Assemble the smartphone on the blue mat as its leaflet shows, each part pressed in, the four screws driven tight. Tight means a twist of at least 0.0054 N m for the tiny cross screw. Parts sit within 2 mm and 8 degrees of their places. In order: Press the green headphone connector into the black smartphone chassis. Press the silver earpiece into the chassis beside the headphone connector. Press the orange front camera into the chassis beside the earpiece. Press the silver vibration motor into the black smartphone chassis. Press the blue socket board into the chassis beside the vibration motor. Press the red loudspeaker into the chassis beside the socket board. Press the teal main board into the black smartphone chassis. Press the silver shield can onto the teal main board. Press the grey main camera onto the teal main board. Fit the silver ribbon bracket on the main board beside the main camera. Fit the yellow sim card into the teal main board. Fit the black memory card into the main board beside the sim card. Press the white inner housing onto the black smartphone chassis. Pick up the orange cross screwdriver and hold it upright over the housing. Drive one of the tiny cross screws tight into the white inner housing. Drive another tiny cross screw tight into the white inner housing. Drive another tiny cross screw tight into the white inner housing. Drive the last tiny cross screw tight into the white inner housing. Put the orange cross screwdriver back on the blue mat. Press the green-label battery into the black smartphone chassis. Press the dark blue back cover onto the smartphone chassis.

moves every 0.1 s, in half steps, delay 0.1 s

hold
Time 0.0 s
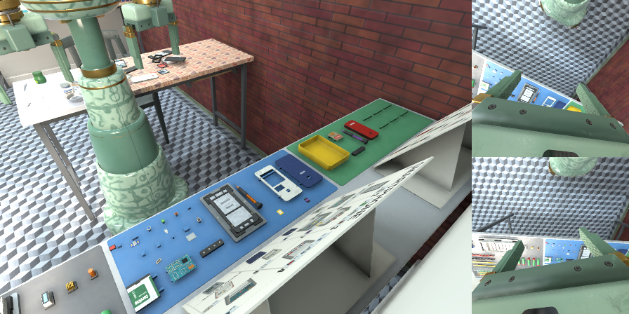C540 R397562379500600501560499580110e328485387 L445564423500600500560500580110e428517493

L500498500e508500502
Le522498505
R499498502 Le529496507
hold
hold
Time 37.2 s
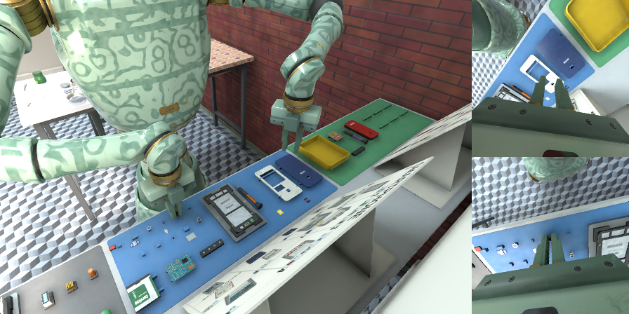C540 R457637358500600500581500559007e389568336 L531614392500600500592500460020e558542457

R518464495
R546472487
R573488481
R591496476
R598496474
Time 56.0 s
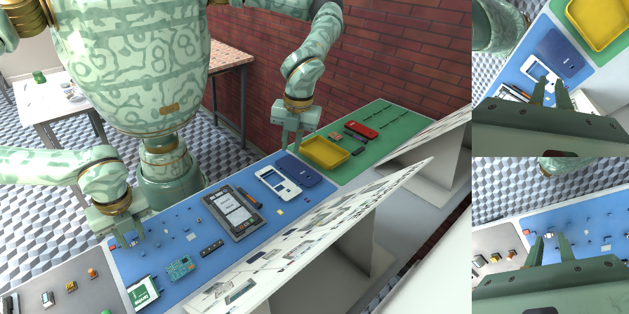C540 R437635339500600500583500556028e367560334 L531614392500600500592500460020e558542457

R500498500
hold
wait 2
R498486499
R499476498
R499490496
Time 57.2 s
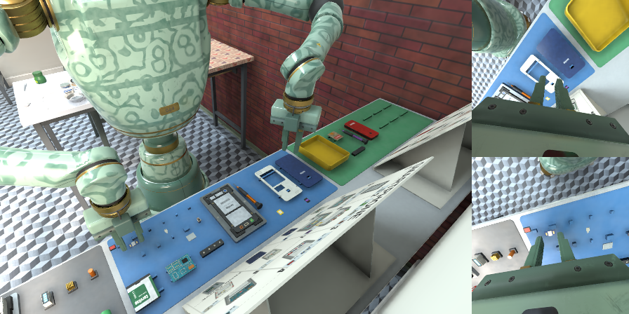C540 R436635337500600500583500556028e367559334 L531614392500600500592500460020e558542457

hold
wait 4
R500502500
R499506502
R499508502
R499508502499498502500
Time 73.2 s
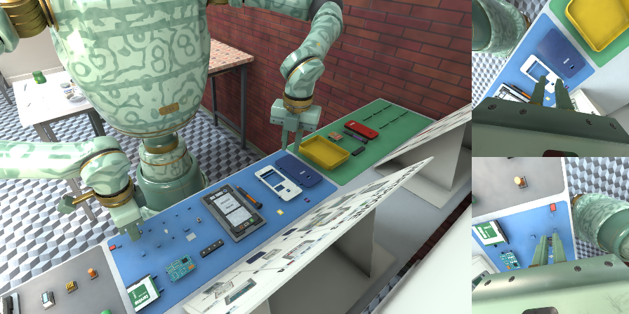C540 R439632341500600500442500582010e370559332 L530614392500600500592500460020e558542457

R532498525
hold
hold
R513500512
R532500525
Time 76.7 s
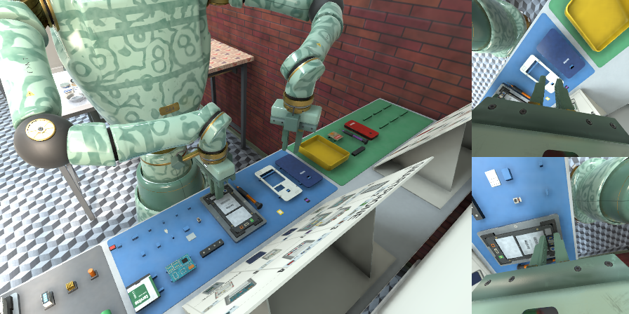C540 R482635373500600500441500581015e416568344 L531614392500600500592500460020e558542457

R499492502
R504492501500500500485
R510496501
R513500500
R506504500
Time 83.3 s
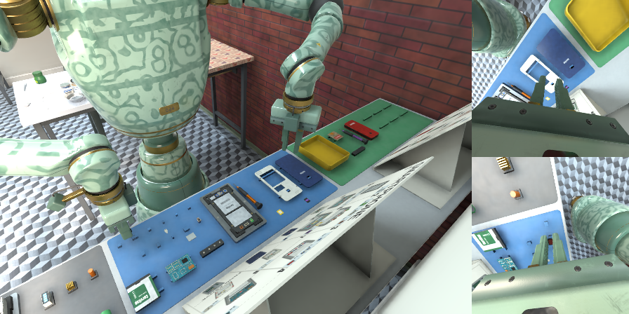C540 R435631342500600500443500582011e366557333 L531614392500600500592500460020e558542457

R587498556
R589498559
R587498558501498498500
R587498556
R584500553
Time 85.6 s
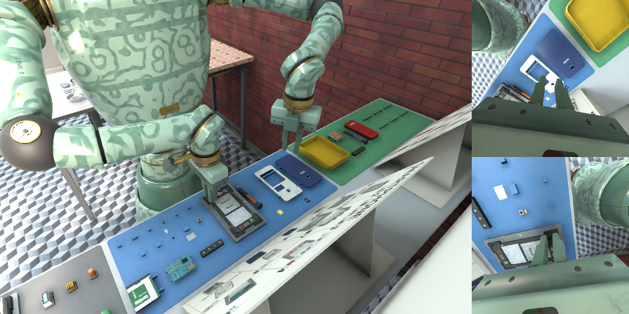C540 R478634370500600499441501581011e412568341 L531614392500600500592500460020e558542457

hold
hold
R498500501500500500505
hold
hold
R500498500
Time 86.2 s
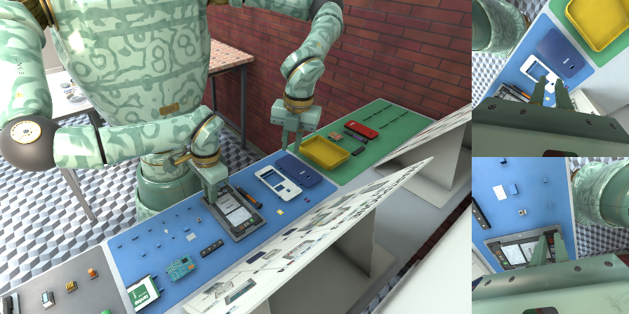C540 R478635370500600499441501581016e412568341 L531614392500600500592500460020e558542457

hold
R500494500
R506492502500500500484
R514494502
R514500502
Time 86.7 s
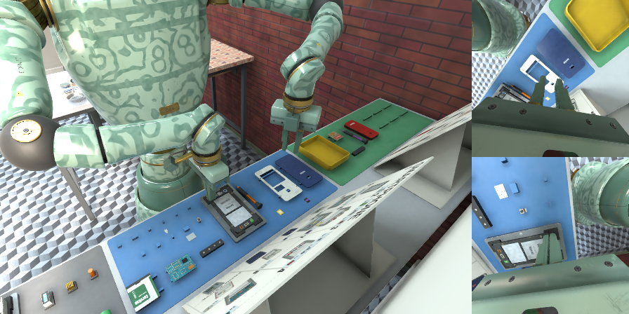C540 R479634370500600500441500581000e413567341 L530614392500600500592500460020e558542457

R508504500
R502506501
R500506500
R498506499
hold
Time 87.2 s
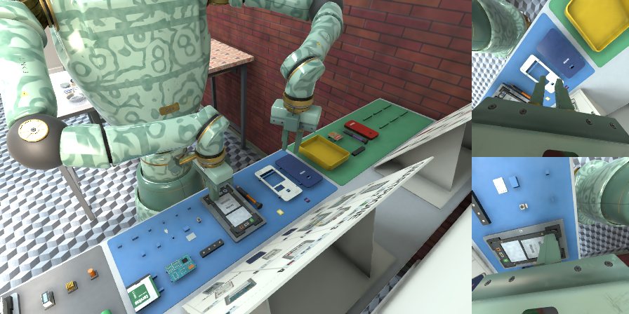C540 R481635370500600499441500581000e415568342 L531614392500600500592500460020e558542457

hold
hold
R496486493
R493472481500500500540
R486478456500500500540
R477492432500500500536
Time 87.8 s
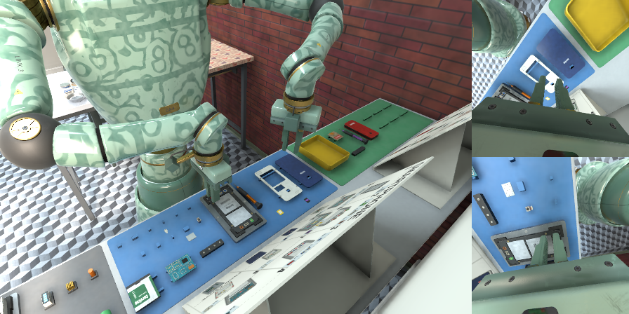C540 R480631367500600500441501581028e413566341 L531614392500600500592500460020e558542457

R471498418
R469498411
R470498407
R471498410
R471500412
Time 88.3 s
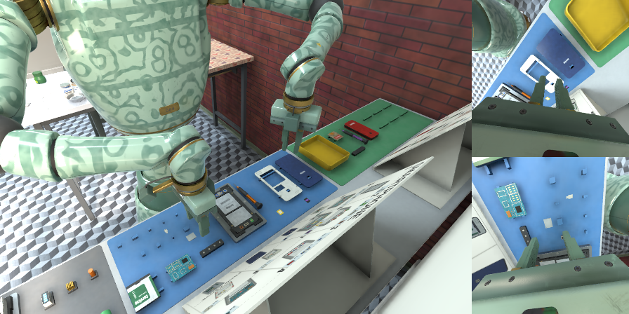C540 R472631344500600500441500581048e402563335 L531614392500600500592500460020e558542457

R471500416
R476500428
R480502442
R488510465
R496516486
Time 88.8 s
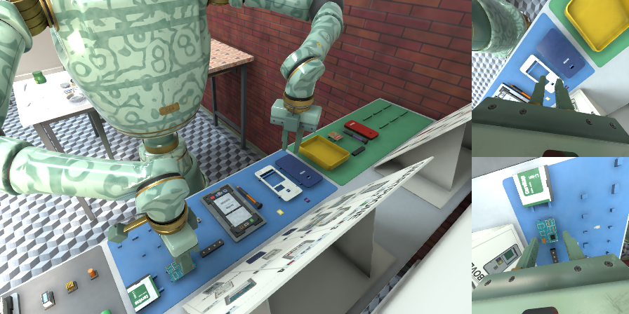C540 R466632324500600500441500581048e395561332 L531614392500600500592500460020e558542457

R499512498
hold
hold
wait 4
R499504502
R499510502
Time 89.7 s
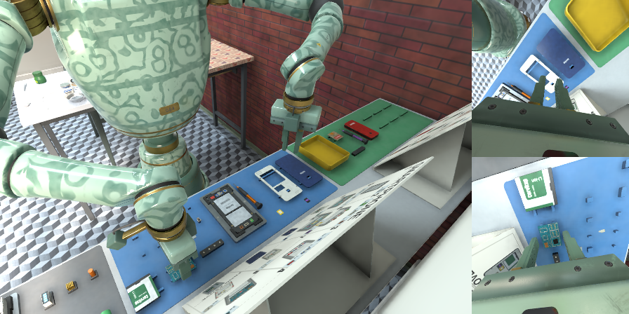C540 R465634323501600500441501581048e395562333 L531614392500600500592500460020e558542457

R499510502
R500506500
R500506500
R500506500
hold
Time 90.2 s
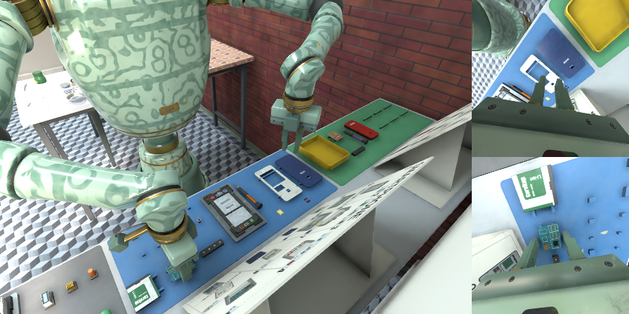C540 R466636324501600500441501581048e396563333 L531614392500600500592500460020e558542457

hold
R500498500500500500489
hold
hold
hold
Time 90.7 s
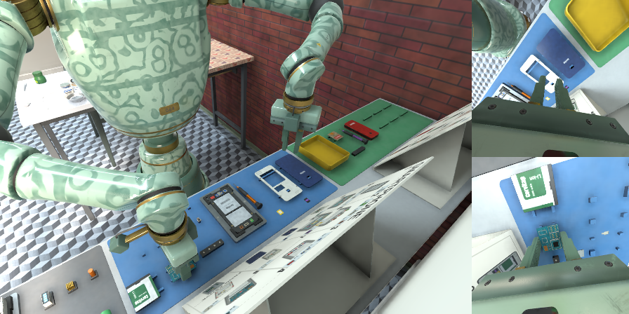C540 R466637323500600500441501581039e396563334 L531614392500600500592500460020e558542457

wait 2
R504480507
R512462516
R533470535
R554488556
R568498571
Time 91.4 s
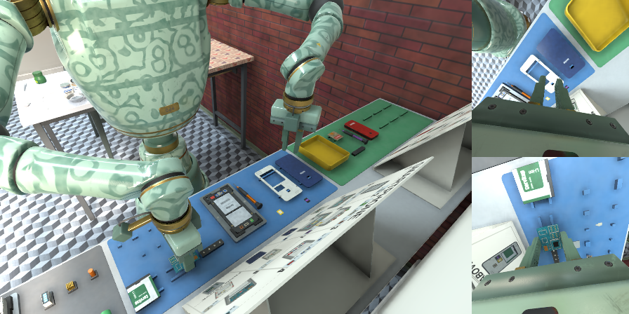C540 R469632327501600499441501581040e398561333 L530614392500600500592500460020e558542457

R571500574
R571500576
R569498574
R562498565500500500500
R551500553
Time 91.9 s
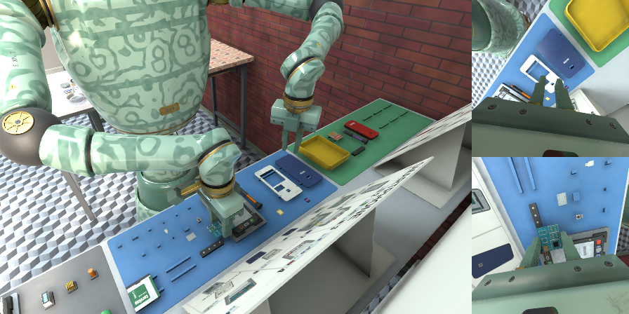C540 R488631347500600500441500581040e417563340 L531614392500600500592500460020e558542457

R533504535
R517508520
R507506511
hold
hold
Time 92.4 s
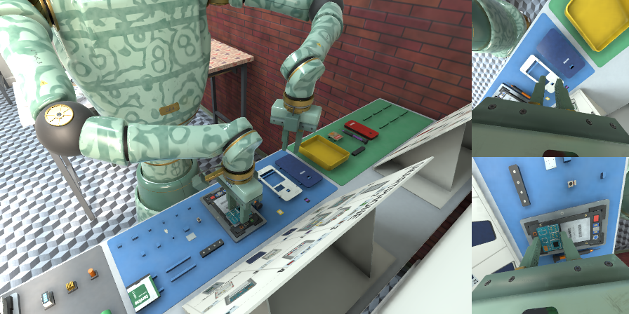C540 R496633355500600500441500581040e425564346 L531614392500600500592500460020e558542457

R500500500
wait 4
R499502502
R501506502
R501506502
R499504502
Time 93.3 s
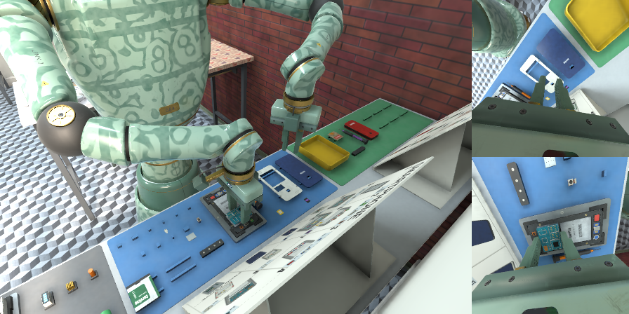C540 R496634355500600500441500581040e426564347 L531614392500600500592500460020e558542457

R500504500
hold
R500500500
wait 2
R499500502500500500505
hold
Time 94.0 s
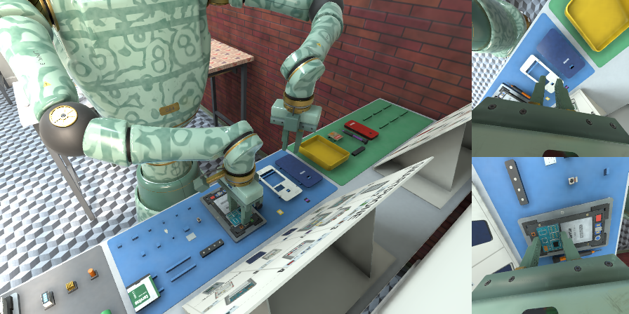C540 R497635355500600500441500581040e426565347 L531614392500600500592500460020e558542457

hold
hold
R498496499
R498492499
R500492500500500500460
R500494500500500500460
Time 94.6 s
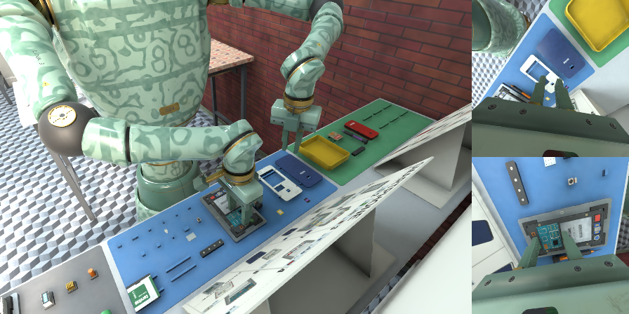C540 R496634355500600500441500581044e426565347 L531614392500600500592500460020e558542457

R500498500500500500470
hold
R499500502
hold
R499500502
R499502502
R500506500
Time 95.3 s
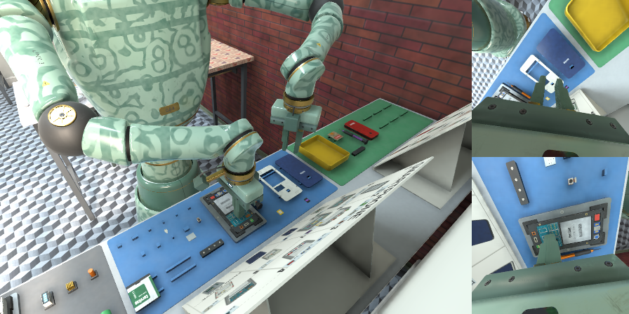C540 R497634356500600500441500581000e426564347 L531614392500600500592500460020e558542457

R500506500
R500506500
R498506499
R498508499
R498510499
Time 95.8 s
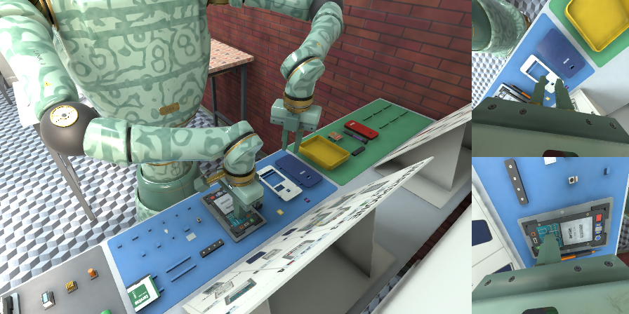C540 R497635356500600500441500581000e426565347 L530614392500600500592500460020e558542457

hold
hold
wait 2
R490488497
R483472493500504500526
R482474490500524500500
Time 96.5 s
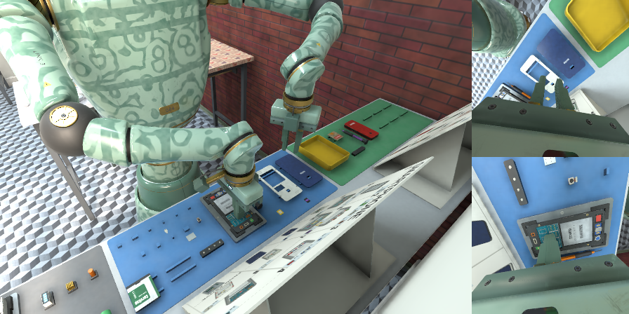C540 R496634355500600500441500581000e425565347 L531614392500600500592500460020e558542457

R478488491500548500500
R470498489500562500500
R464500483500566500500
R458500481500566500500
R458498481500566500500
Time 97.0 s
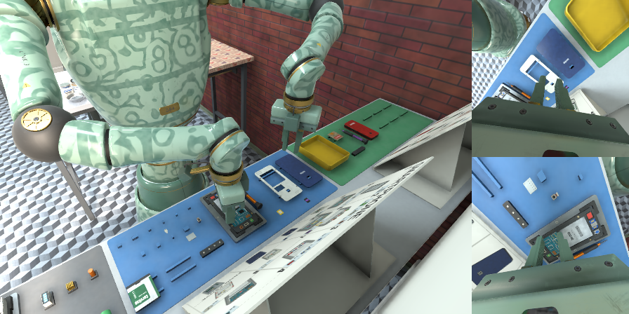C540 R489631352500600500480500598026e418563341 L531614392500600500592500460020e558542457

R458500481500568500500
R458500481500568500500
R458500481500566500500
R458500481501566498500
R461500484501566498500
